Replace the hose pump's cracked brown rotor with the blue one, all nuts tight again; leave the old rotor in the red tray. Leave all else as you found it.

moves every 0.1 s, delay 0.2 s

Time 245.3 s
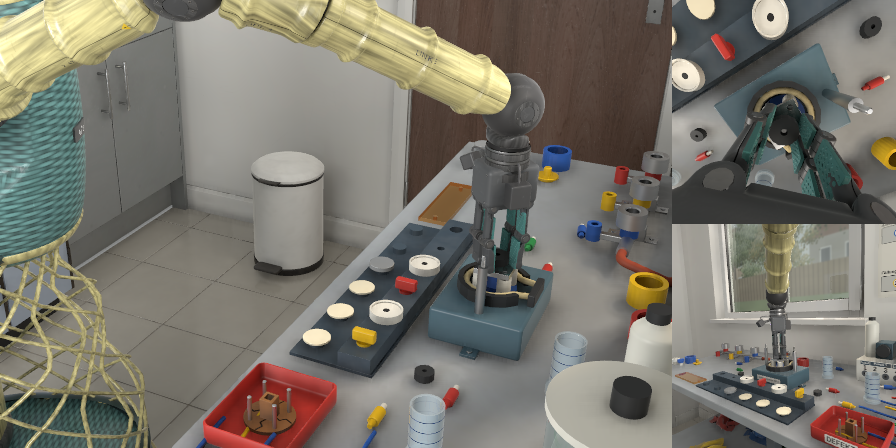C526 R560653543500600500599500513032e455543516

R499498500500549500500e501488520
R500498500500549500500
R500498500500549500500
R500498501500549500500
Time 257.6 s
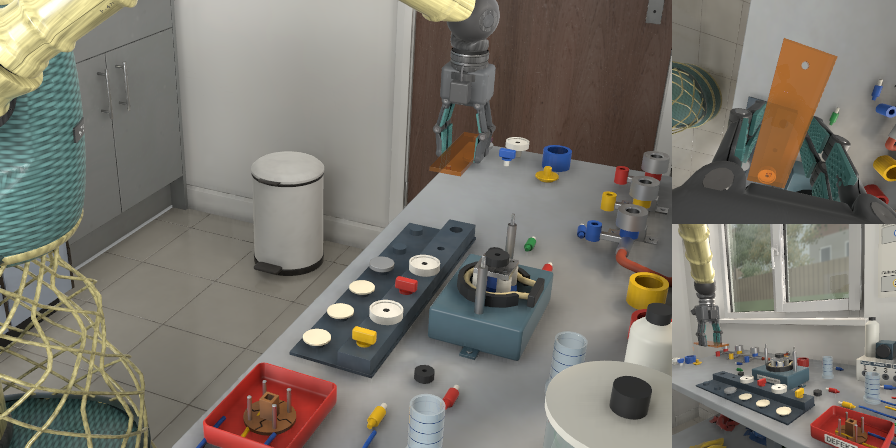C526 R556639611500600500590500456055e458529560

R500494446e492497464
R500493446
R500493446
R500494445
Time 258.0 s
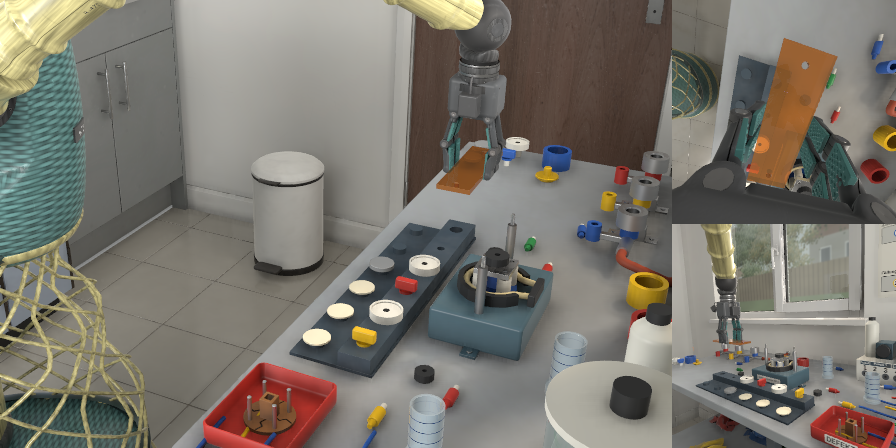C526 R556636590500600500590500456055e455527548

R500494445
R500494446
R500494446
R500496447e491505470
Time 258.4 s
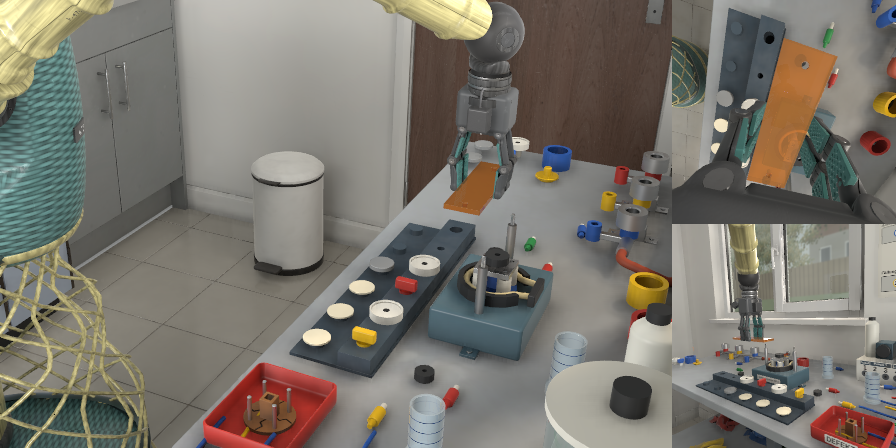C526 R556634563500600500590500456055e450527531

R500502451e494508472
R500509459e497509478
R500513474
R500513488
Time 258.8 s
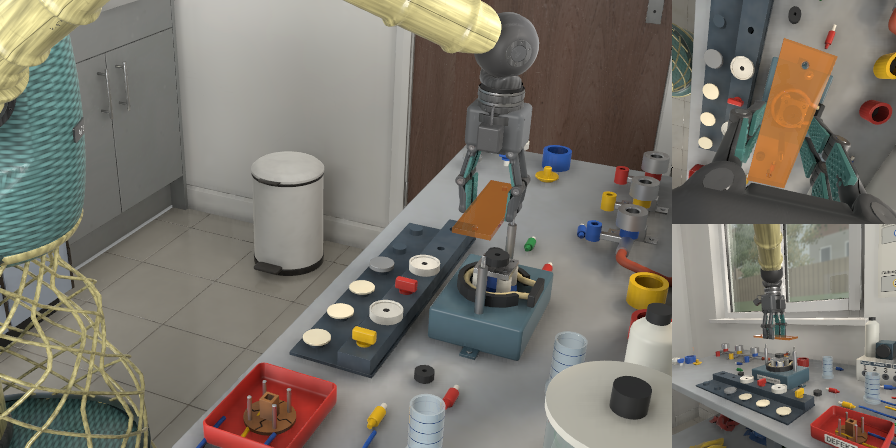C526 R556634541500600501590501456055e447530519

R500509496
R500505500
hold
hold
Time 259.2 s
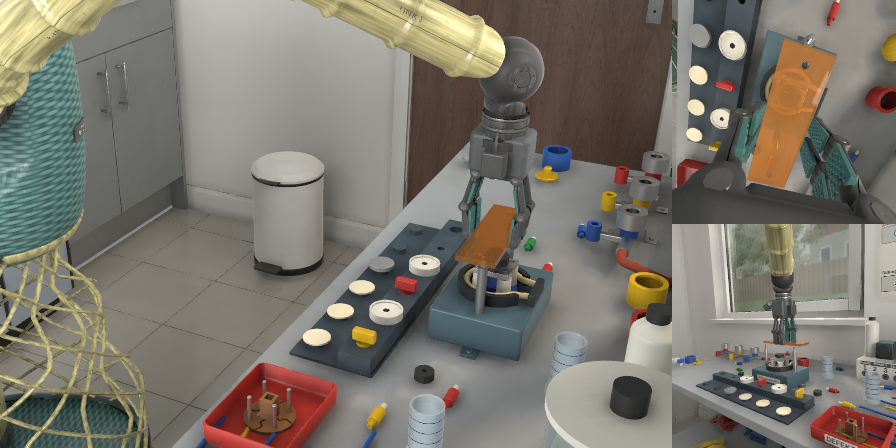C526 R556638536500600500590500456055e448532517

hold
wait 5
R500500501
R501500503
R502499505
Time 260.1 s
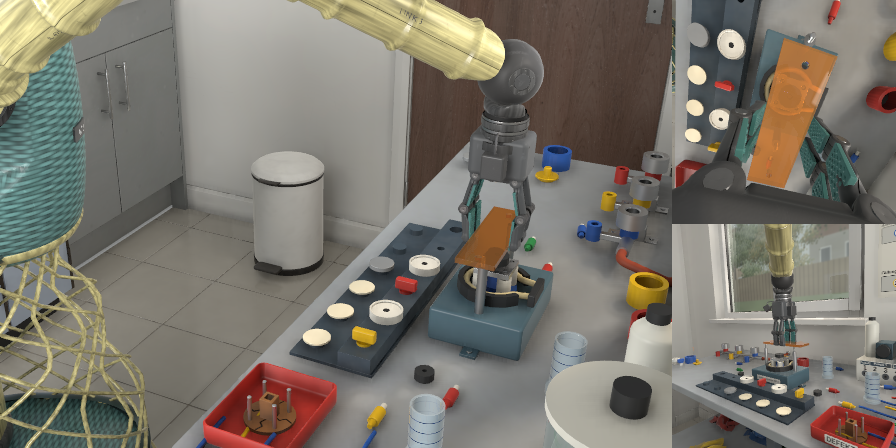C526 R556639536500600500590500456055e448532518

R503499506
R503499506
R502500506
R502499506
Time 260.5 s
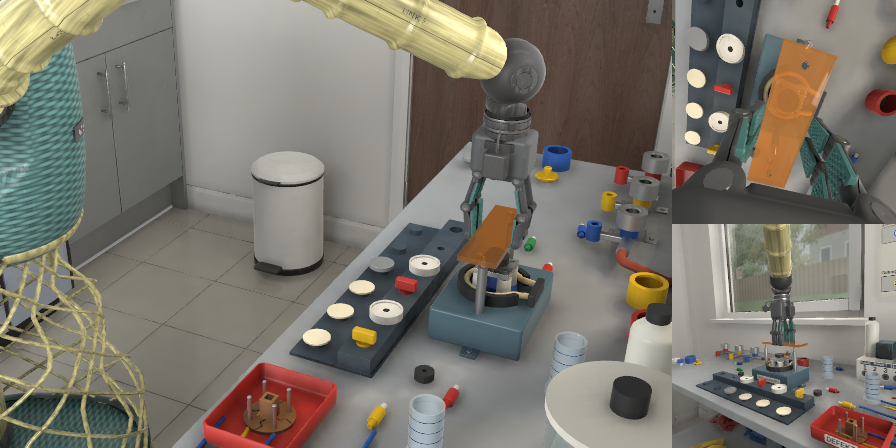C526 R558639538500600500590500456055e449533519

R502499506
R502499506
R502500506
R503499505
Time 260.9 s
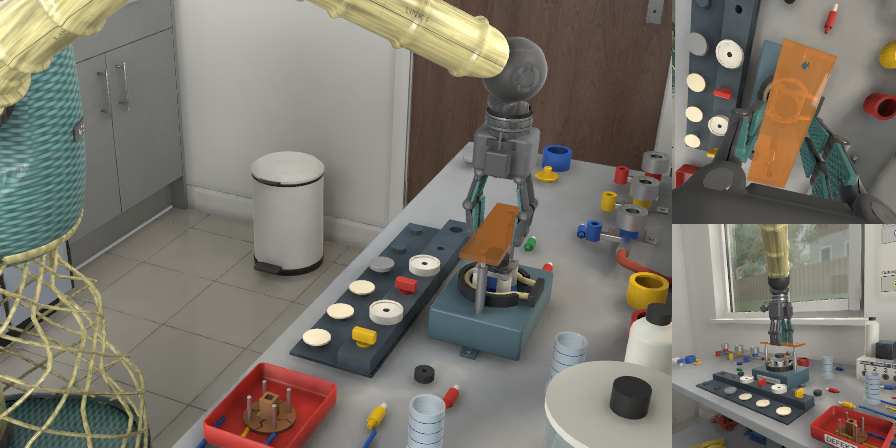C526 R558639540500600500590500456055e450533520

R503499505
R502500505
R501502504
R500504502
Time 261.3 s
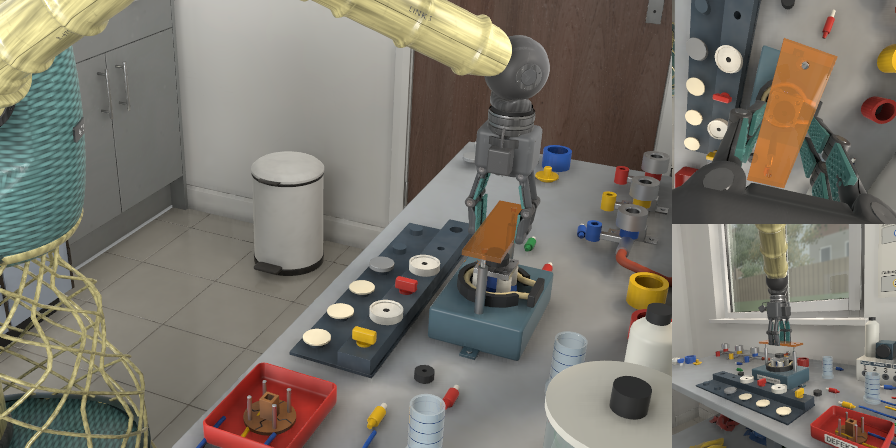C526 R560639542500600500590500456055e451533522

R500505500
R500506500
R500505500
R500505500
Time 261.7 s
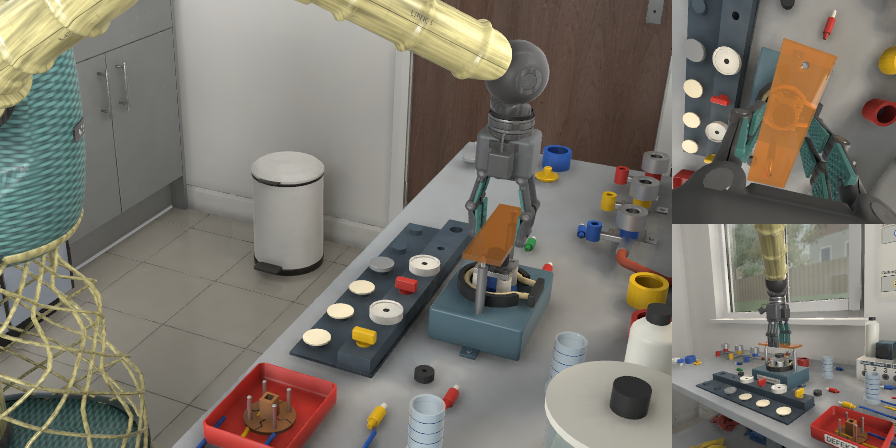C526 R560642542500600500590500456055e452534523

R500505500
R500505501
R500505501
R500503500
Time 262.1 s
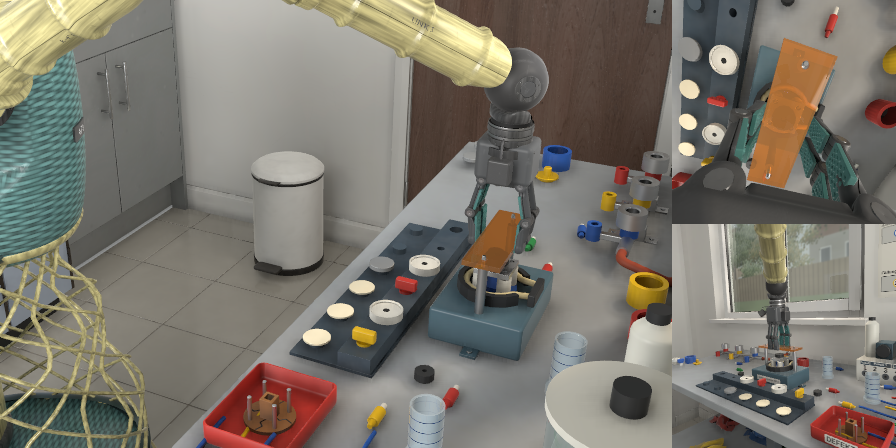C526 R560644543500600500590500456055e453535523

hold
hold
R499501500500500500512
hold
hold
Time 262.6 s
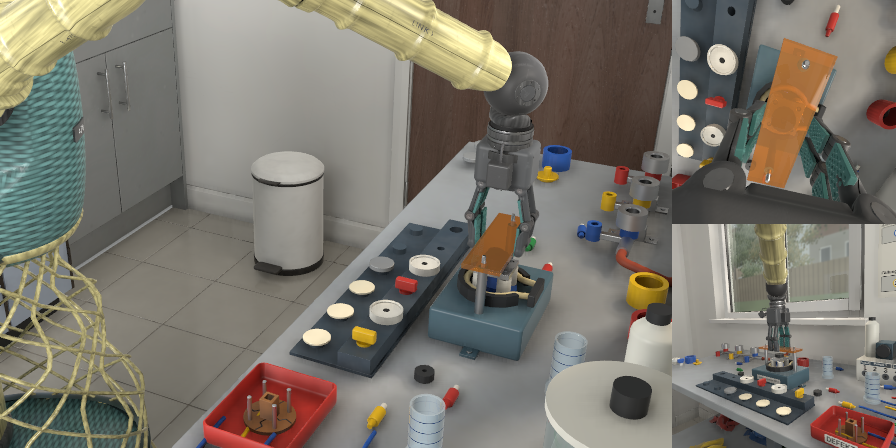C526 R560645542500600500590500456055e453536523

hold
R500499501
R500496501
R500492501
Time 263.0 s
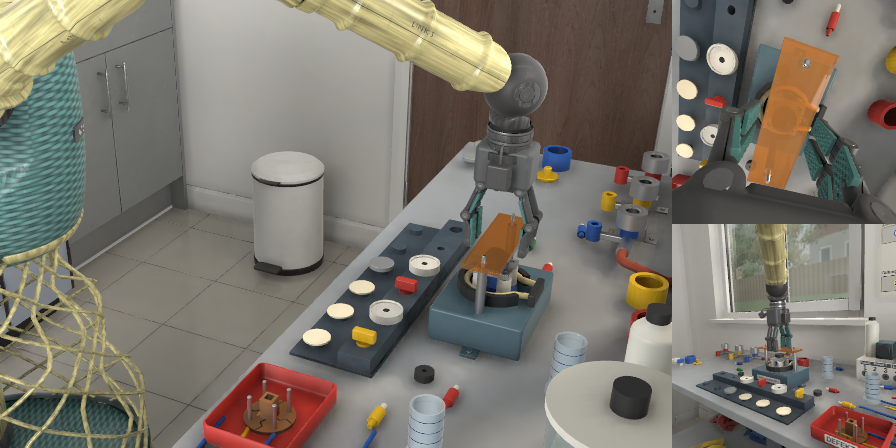C526 R560645542500600500590500456068e453536523

R501486506500496500500
R503481516500489500500
R506484530500484500500
R508493544500483500500
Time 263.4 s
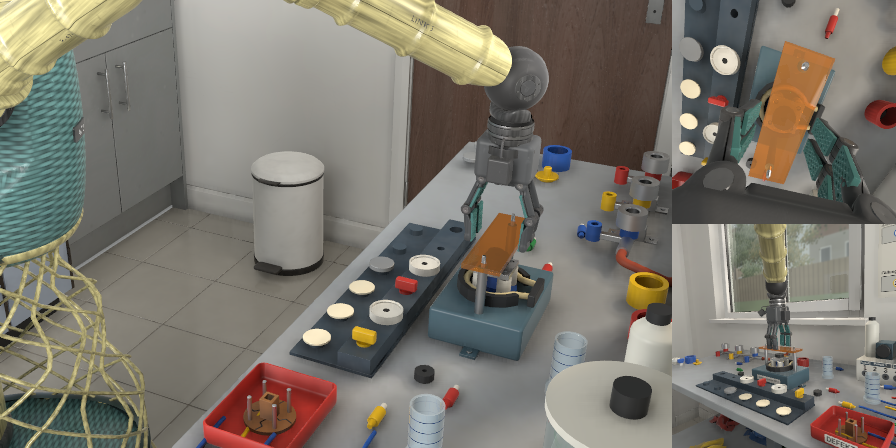C526 R560641544500600500592500460068e452534524

R510500553500483500500e514508523
R511502555499483500476e516510525
R511504555500483499500
R511505555500483499500
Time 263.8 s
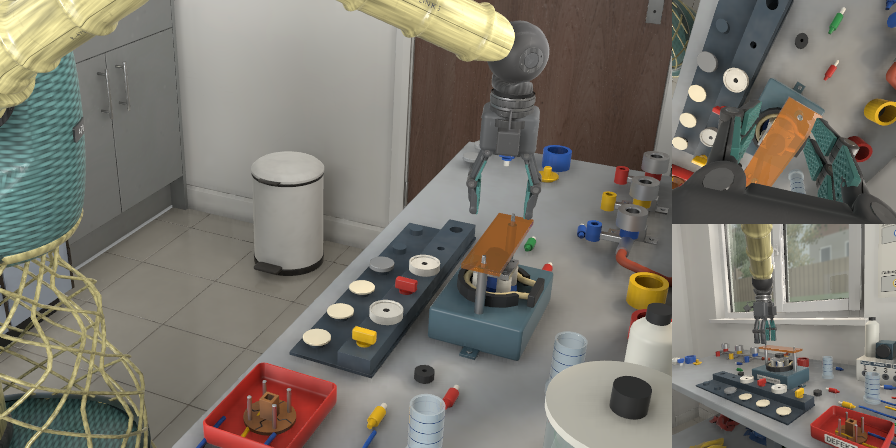C526 R563638560500600500598500481068e456535530

R510514550500484500500
R508526542500484500500
R505540528501483500500
R503549514501483500500
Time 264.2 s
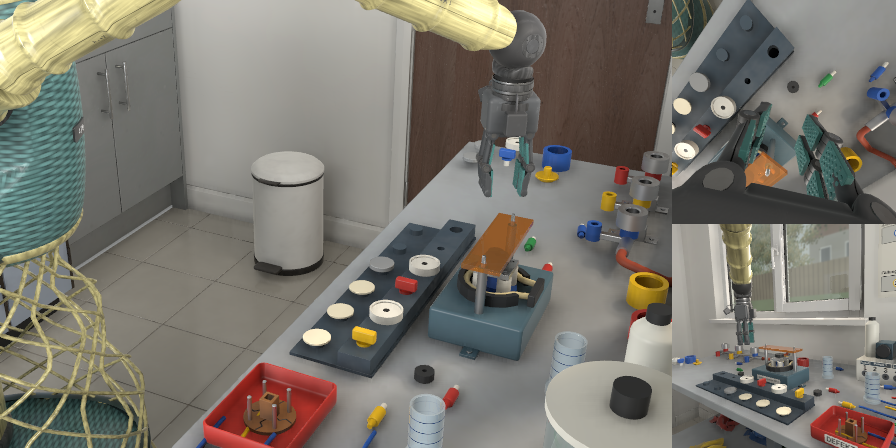C526 R568643586500600499600500510044e465543545

R501550504500483499500
R500545501500483499500
R500532500500486500500e507522493
R500521500501489500500
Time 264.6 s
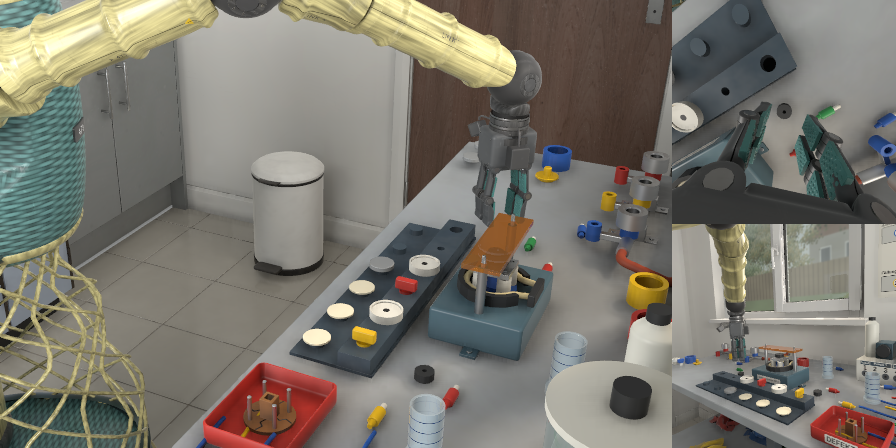C526 R570661591500600500595501532044e470552547

R500511499500493499500
hold
R499499501500500500500
hold
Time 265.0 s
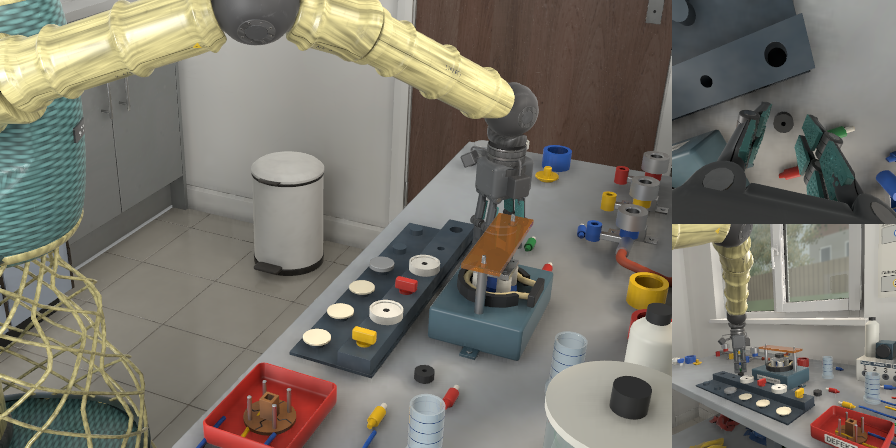C526 R570672591500600500588500548044e473559545

hold
hold
hold
hold
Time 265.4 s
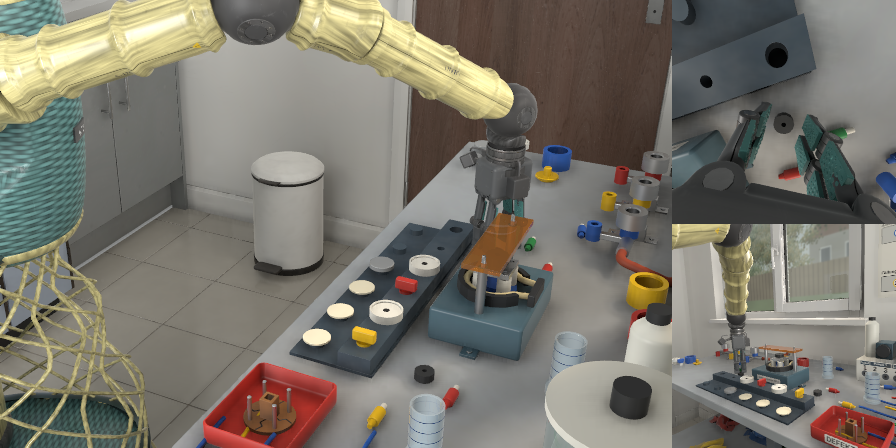C526 R570671592500600500588500548044e473560545

hold
R500502500
R500506500
R500510500
R500512500
R500509500
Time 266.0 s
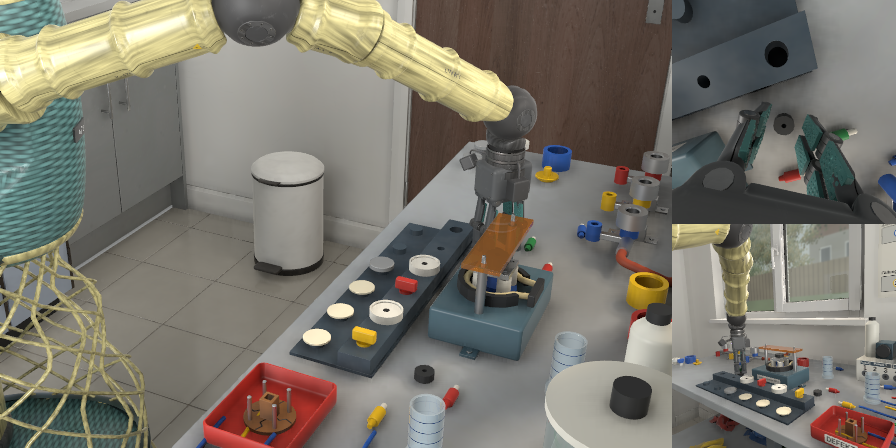C526 R570673591500600500588500548044e473560545

R500504500
R500501501
R499500501500500500473
hold
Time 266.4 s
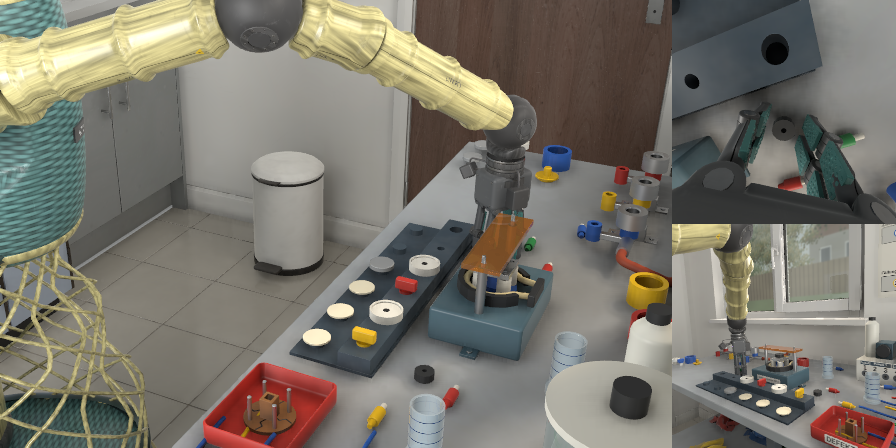C526 R570676591500600500588500548044e474562545

hold
hold
R500500500
hold
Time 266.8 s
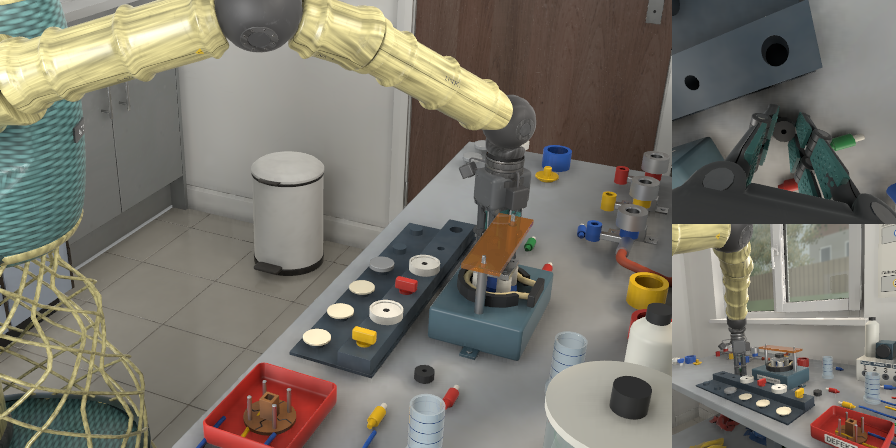C526 R570676592500600500588500548024e474562545

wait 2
R500497500
R500493500500499499500
R500480499500492499500
R499468498500486500500
R499456494500483501500
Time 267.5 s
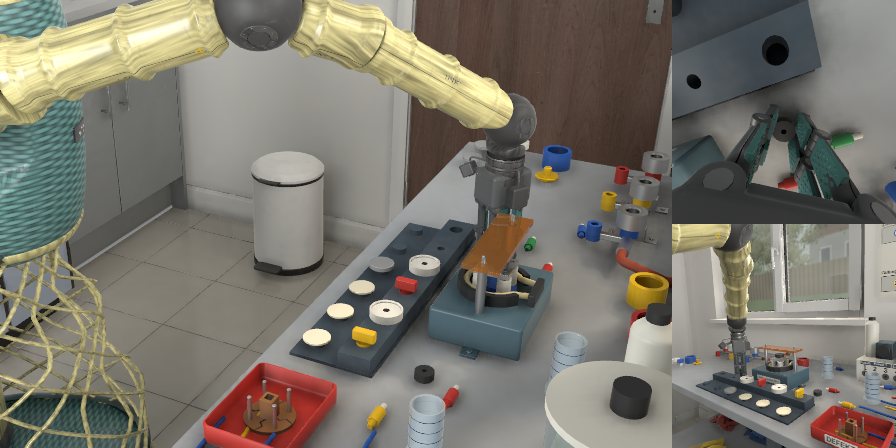C526 R570674591501600500587500550024e473560544

R498450489500483501500
R496449481500483500500
R495453474500483500500e484482473
R494461465500482500500
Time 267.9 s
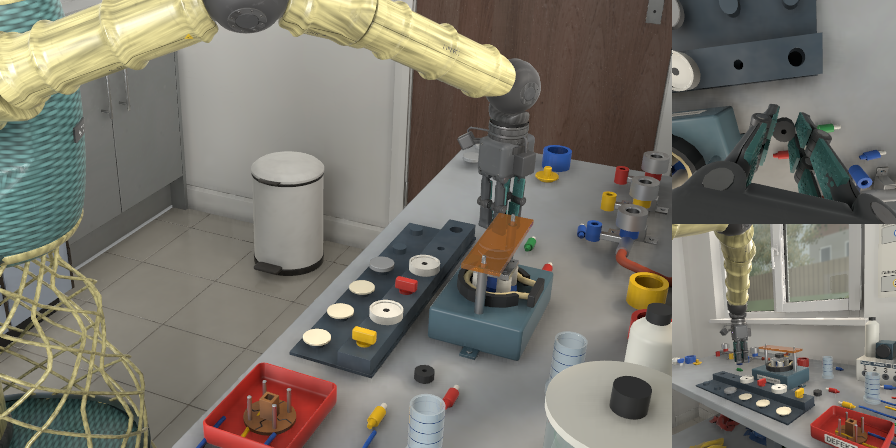C526 R569655588500600500572500570024e467551538

R493468458500482501500
R493475458500483501500
R493482463499484500500
R495492473499487500500
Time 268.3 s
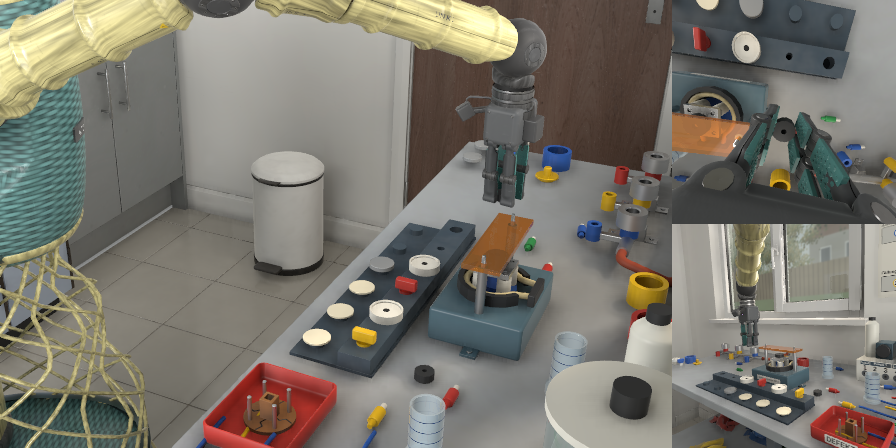C526 R567640574500600500553499584024e462546527

R497500483500490500500
R499504492
R500504498
R500502501499500500500
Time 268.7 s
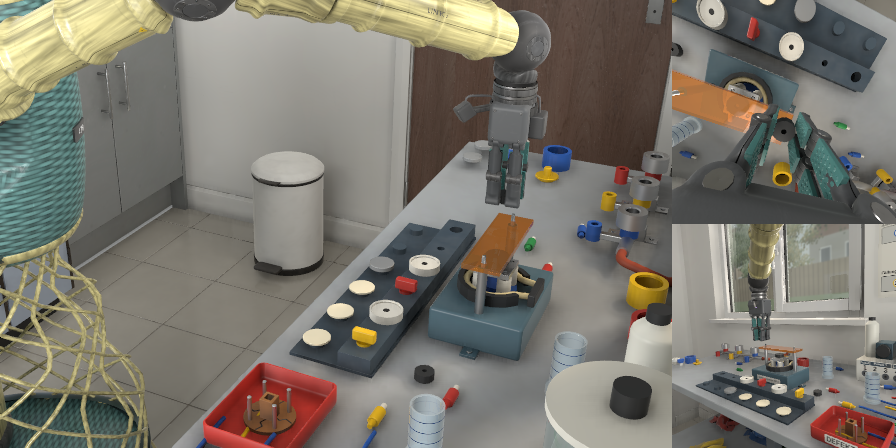C526 R565636562500600500535499594024e457546518

hold
hold
hold
hold
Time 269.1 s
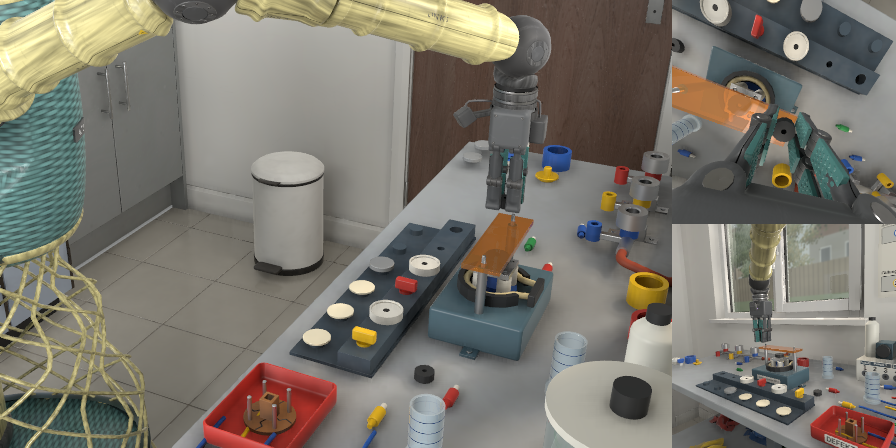C526 R565637561500600500534500594024e457546518

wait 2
R501500500
R503501499
R505502498
R507502497
R506502498
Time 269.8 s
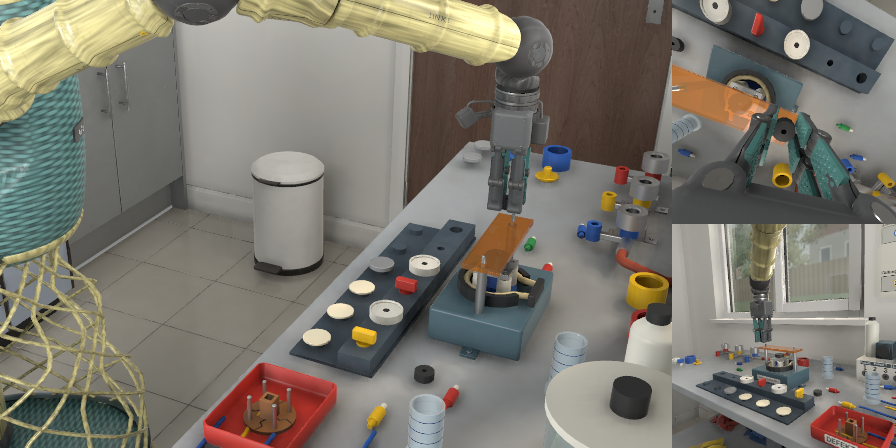C526 R566638561500600500534500594024e458547518

R504503499
R502504500500500500500
R500505500
R500506501
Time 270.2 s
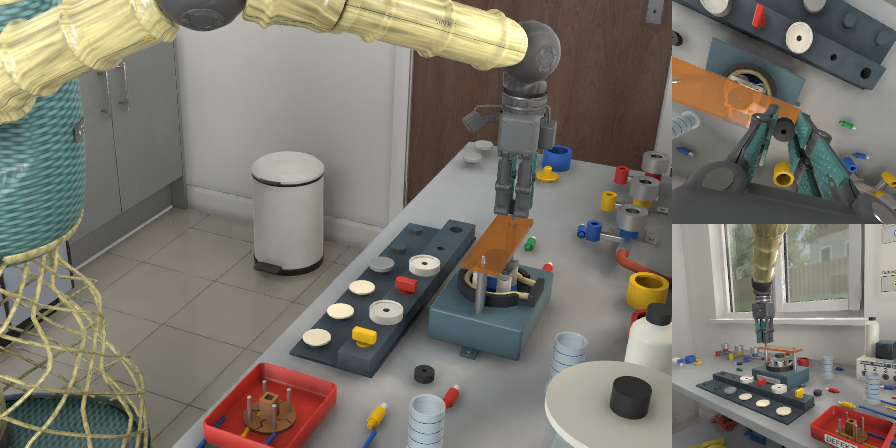C526 R568639560500600500534500594024e459548519

R500505501
hold
hold
R500501500500512500500e500501499
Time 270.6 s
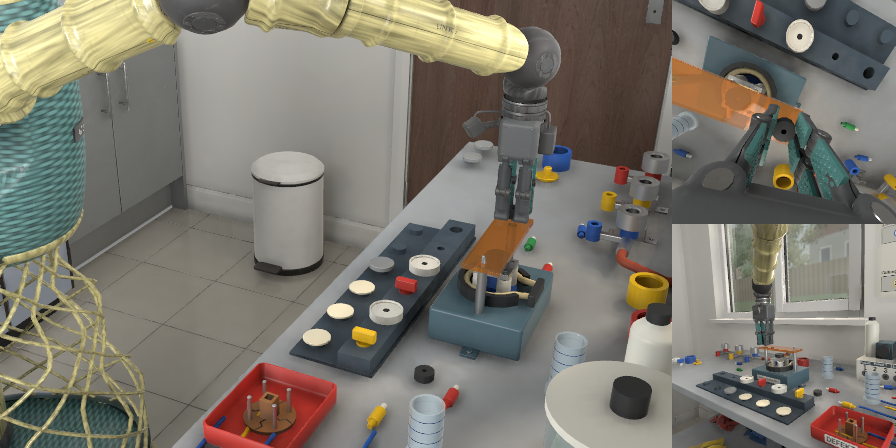C526 R568641560500600500534500594024e460549519

R500501500500526500500
R500501500501539500500
R500501501500548500500
R500501501500552500500
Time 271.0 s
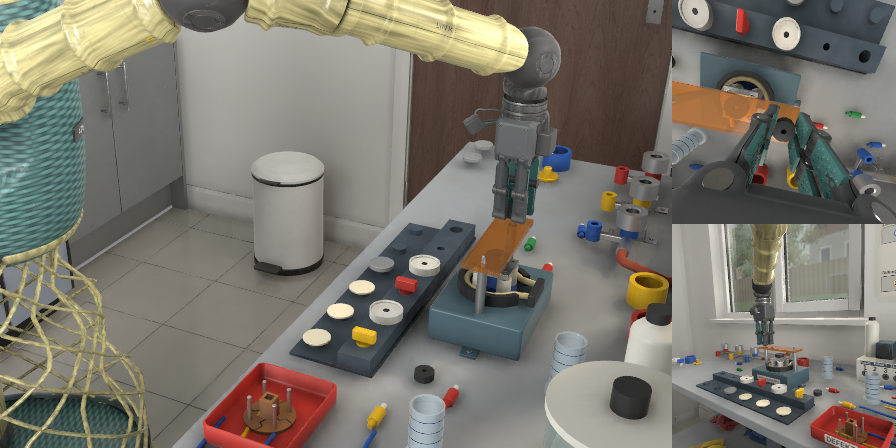C526 R568641560500600500564500577024e460548521

R500501501500553500500
R500501500500553500500e499489516
R500501500500553500500
R500501500500553500500
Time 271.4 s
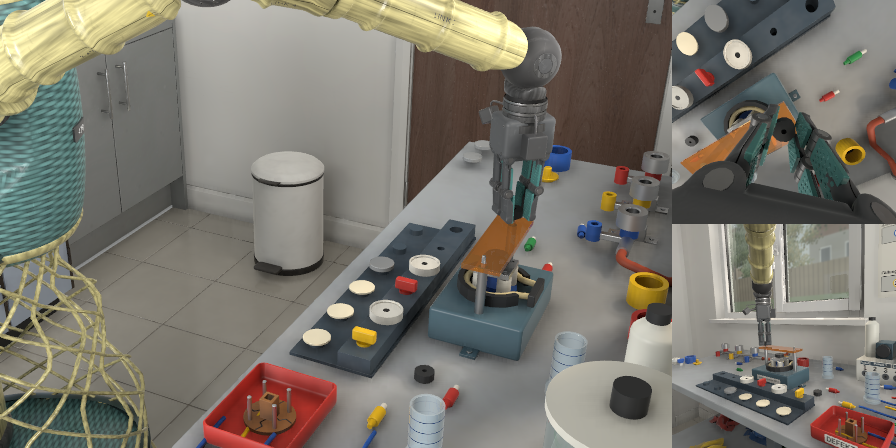C526 R568641560500600500600500508024e459542528

R500501500500553500500
R500501500500553500500
R500501500500553500500
R500501500500553500500
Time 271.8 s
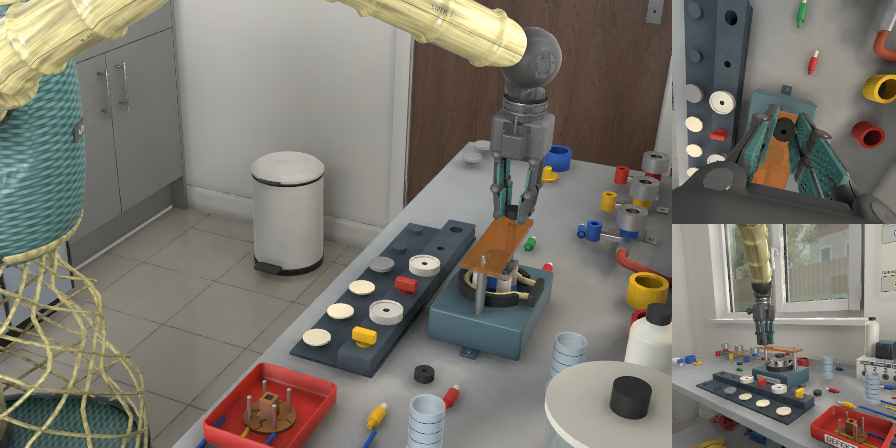C526 R568641560500600500576500435024e459537537

R500501500500553500500e500492522
R500501500500553500500
R500501500501553500500
R500501500501553500500
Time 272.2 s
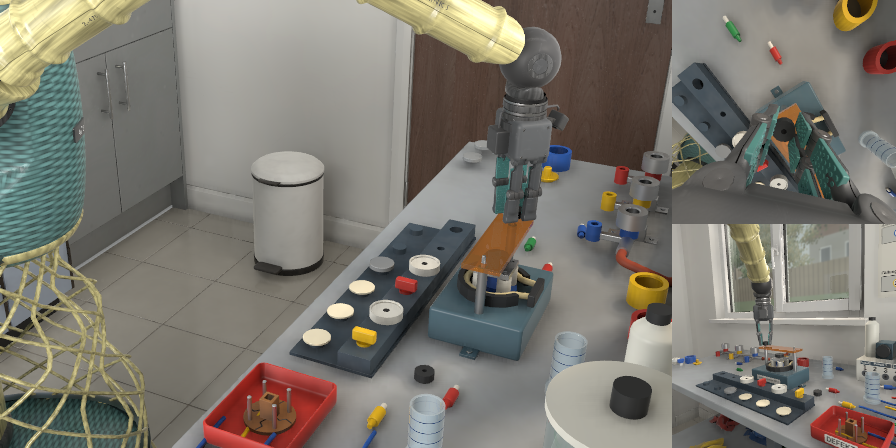C526 R568641560500600500516500401024e459534545

R500501500500553500500
R500501500500553500500
R500501500500553500500
R500501500500553500500
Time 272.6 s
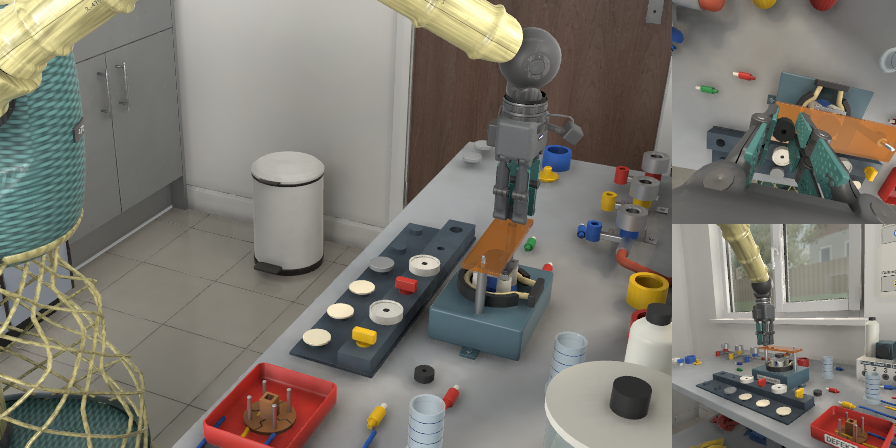C526 R568641559500600500433500426024e460531560

R500501500501553500500
R500501500501553500500
R500501500500554500500e502504525
R500501500500553500500
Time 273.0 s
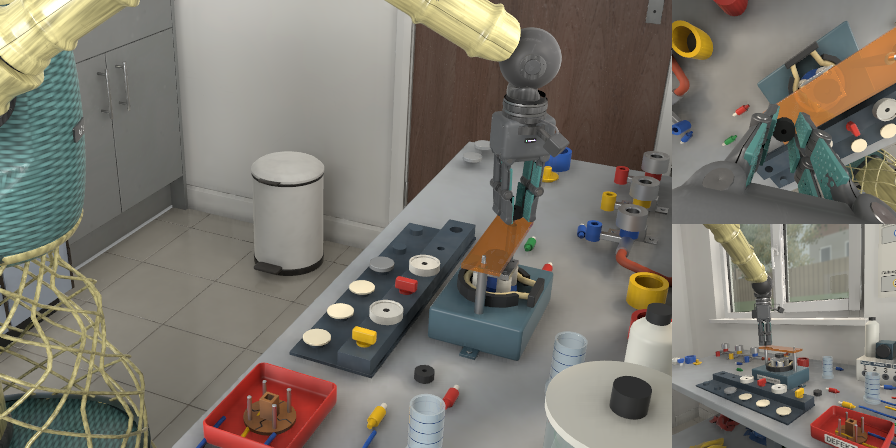C526 R568641559500600501400500497024e460532572

R500501500500552500500
R500501500500552500500
R500501501500551501500
R500501500500544501500
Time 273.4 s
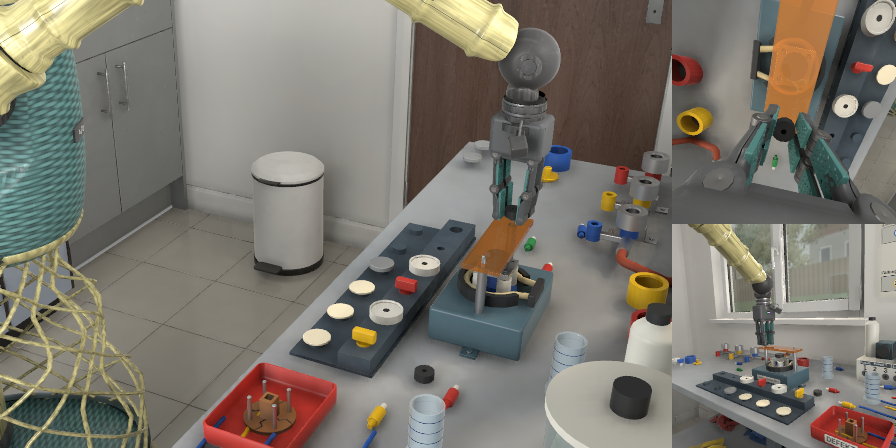C526 R568641559500600500421500561024e461533580

R500501500500532500500
R500501500500517500500
R500501500500506500500
hold
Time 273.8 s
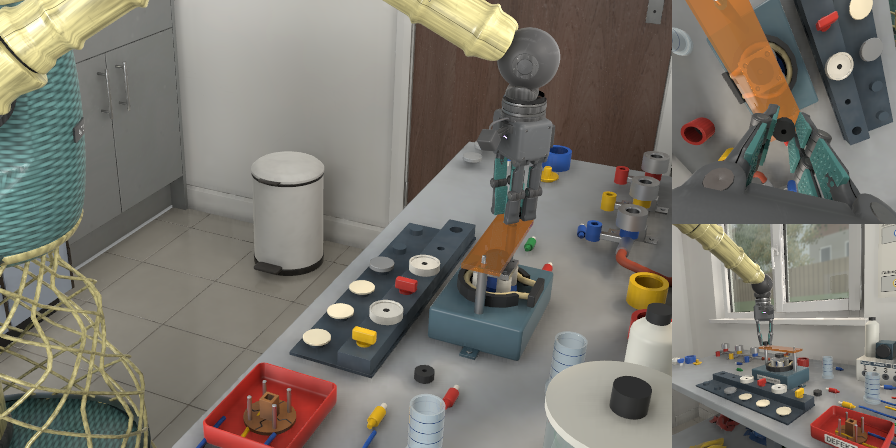C526 R568641559500600500468500595024e461536590

hold
R500501500500488501512
R500501500500474500500
R500500500500461500500
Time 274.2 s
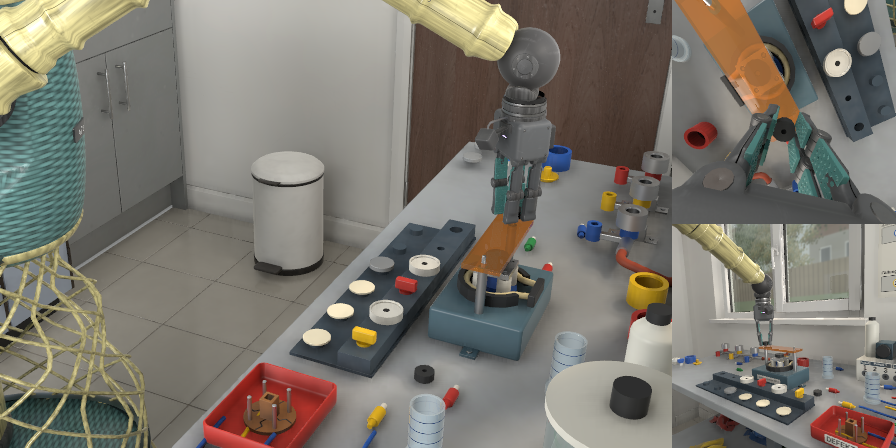C526 R568641559500600500463500593028e462536589

R499499500500452500500
R500499501500447500500
R500500500500447500500
R500500500500447500500
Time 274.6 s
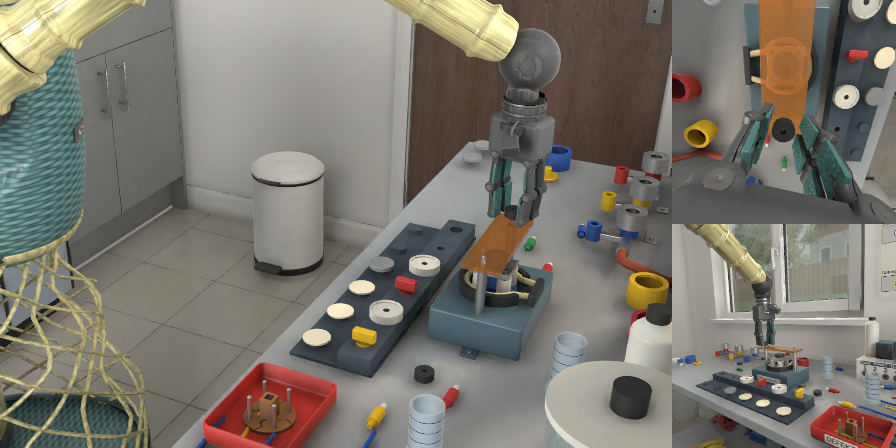C526 R568642559500600500413500550036e461533580

R500499500500447500500
R500499501500446500500
R500499501500447500500
R500500500500447500500
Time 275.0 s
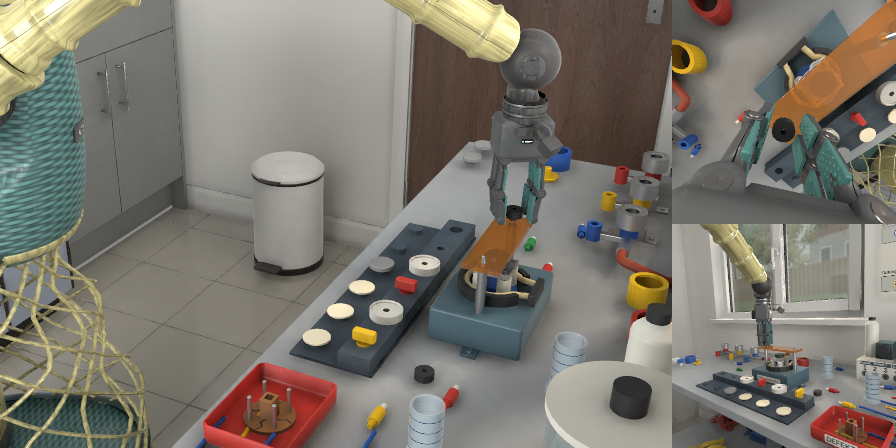C526 R568642559500600500404500472036e460531569

R500500500500447500500e498501468
R499500500500447500500
R499500500500447500500
R500500500500447500500
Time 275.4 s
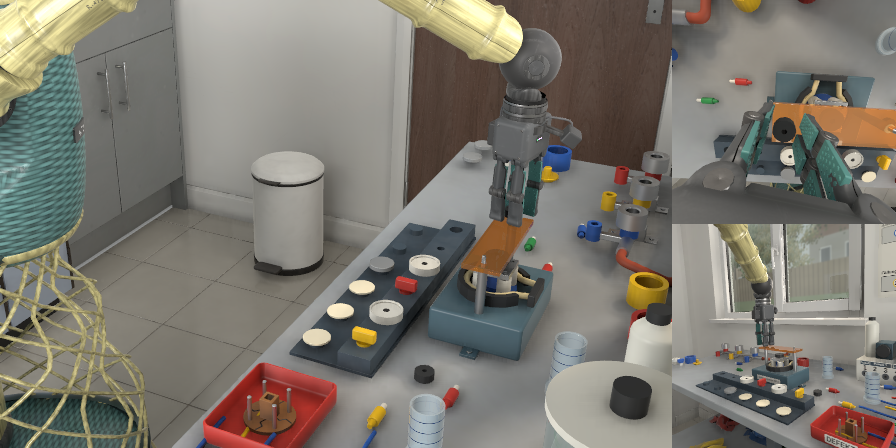C526 R568642559500600500453500412036e460532556

R500500501500447500500
R500500500500447500500
R500500500500447500500
R500500501500447500500
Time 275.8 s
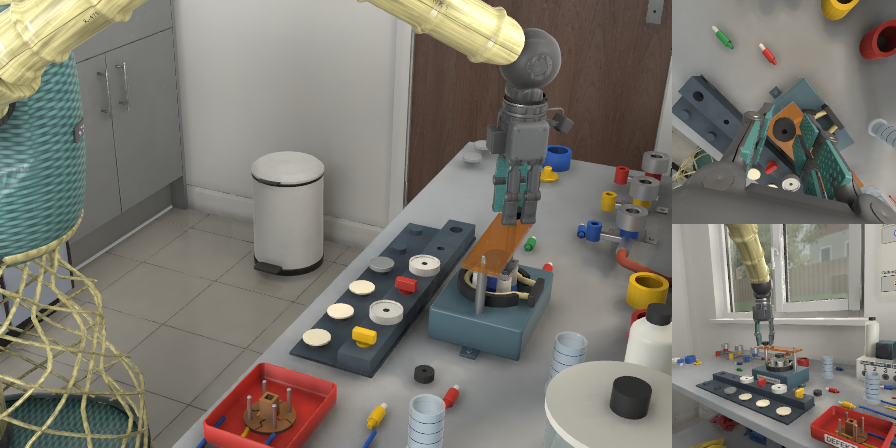C526 R568642560500600500531500405036e459534545

R499500501500447500500e500511473
R499500500500447500500
R500500499500447500500
R500500500500447500500
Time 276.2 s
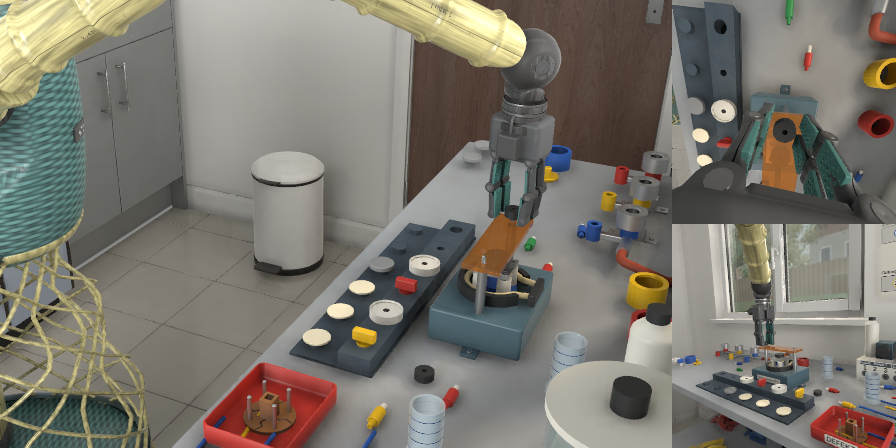C526 R568641560500600500590500456036e459539534

R500500502500447500500
R499500501500447500500
R500500500500447500500e501516480
R500500500500447500500
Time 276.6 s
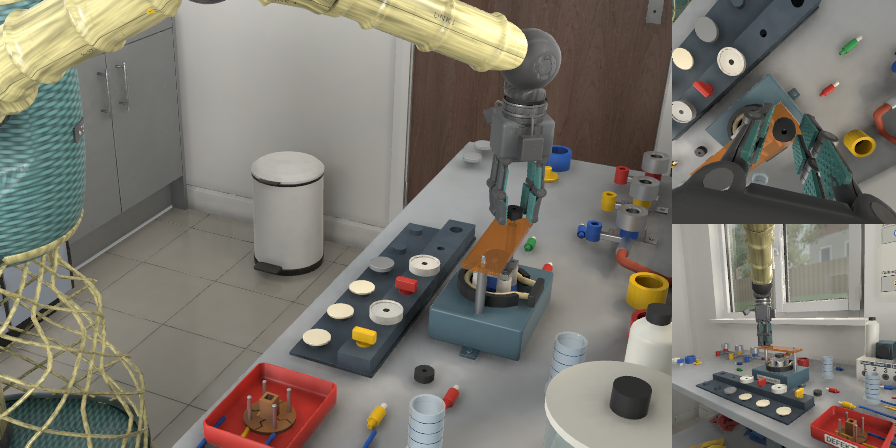C526 R568642560500600500594500534036e460544526

R500500500500448500500
R500500501500457500500
R500499501500470500481
R500500501500495500500
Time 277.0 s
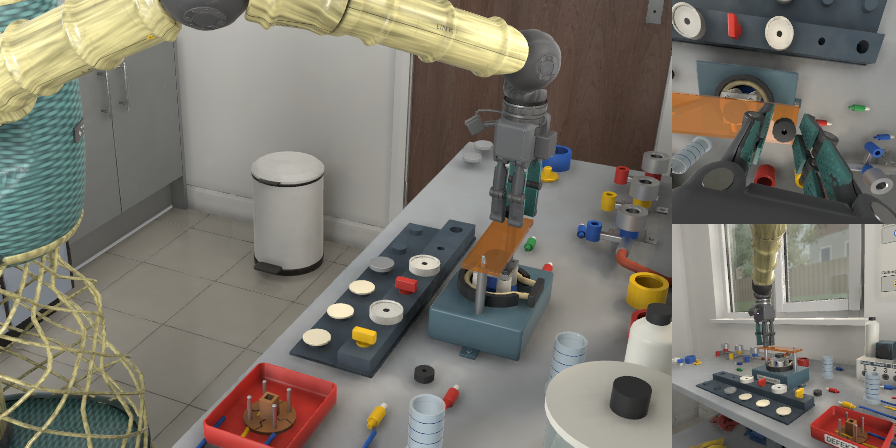C526 R568641560500600500552500585036e460549520

R500500501501519500500
R500500501500538500500e499493507
R499500501500548500500
R500500501500552500493
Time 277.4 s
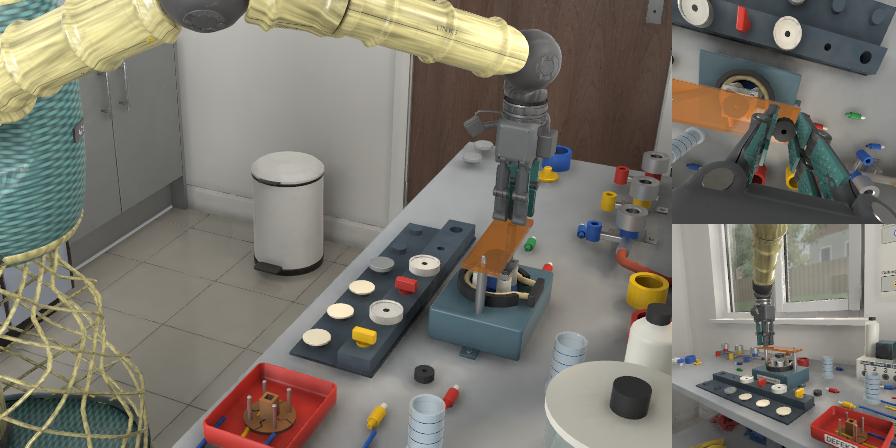C526 R568641560500600500563500578024e460548521

R500500501500554500500
R500500501500554500500
R500500501500554500500
R500500501500553500500e499488518
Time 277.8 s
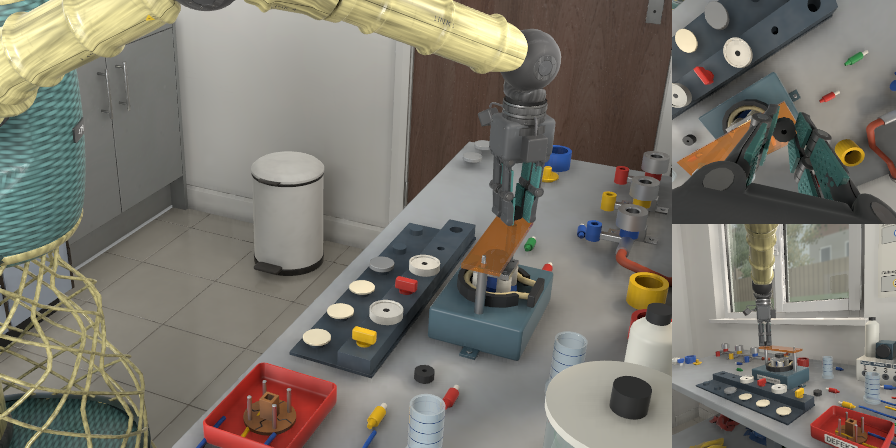C526 R568642560500600500600500510024e460543528

R500500501500553500500
R500500501501553500500
R500500501501553500500
R500500501500553500500
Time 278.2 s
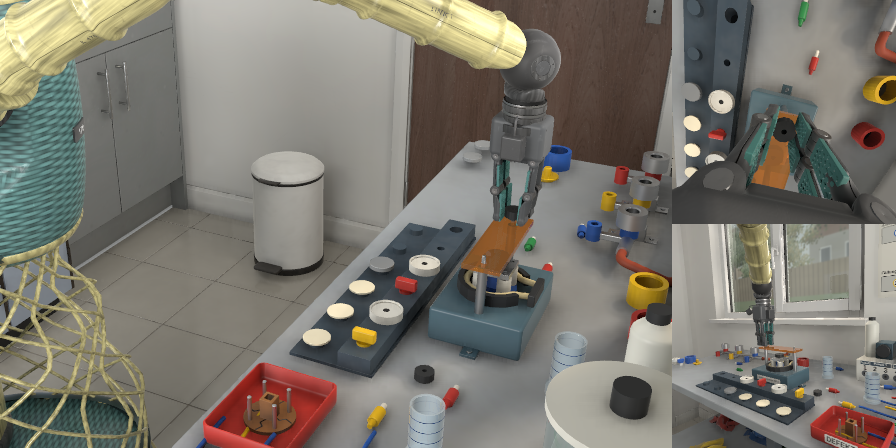C526 R568642560500600500576500436024e459537537

R500500501500554501500
R500500501501554501500
R500500501501553500500e500494523
R500499501500553500500
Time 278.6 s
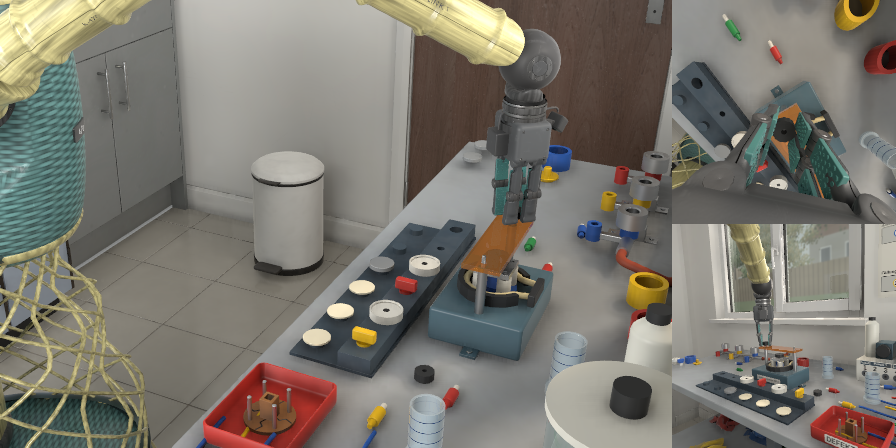C526 R568642560500600500507500400024e460533548

R500499501501553500500
R500499501501553500500
R500499501500554500500
R500499501500554500500
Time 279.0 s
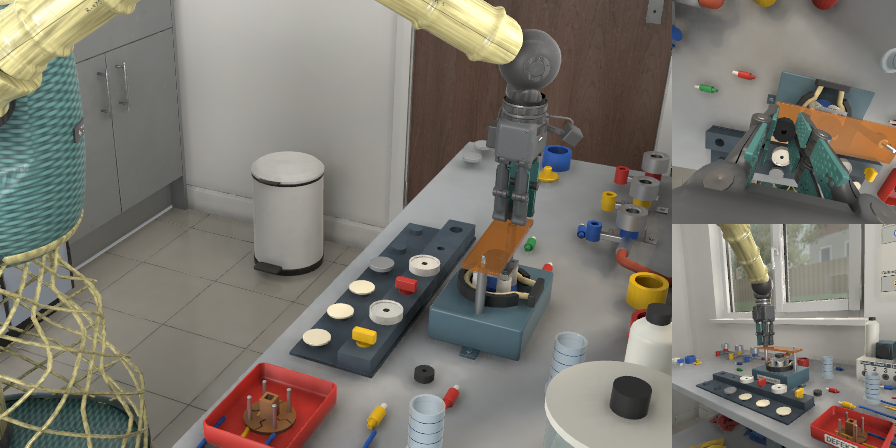C526 R568642559500600500434500425024e460531560

R500499501500553500500
R500499501500553500500
R500499501500553500500e501503524
R500499501500553500500
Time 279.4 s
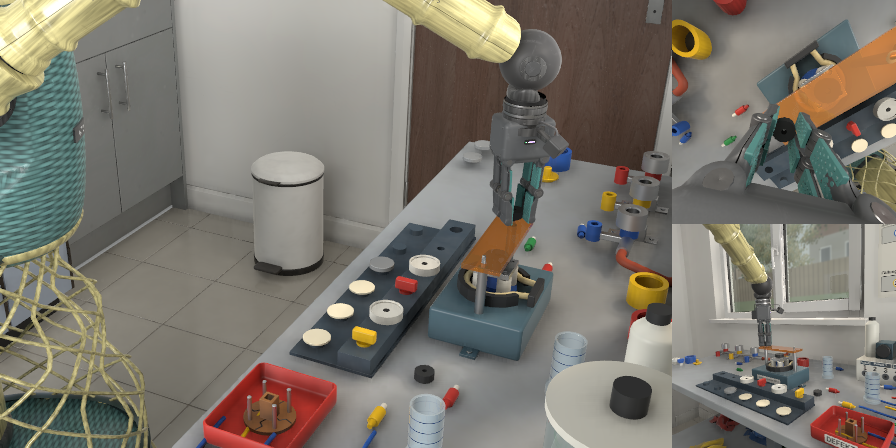C526 R568642559500600500401500487024e460532569

R499499501501553500500
R499499501500553500500
R499499501500551500500
R500499501500543500500
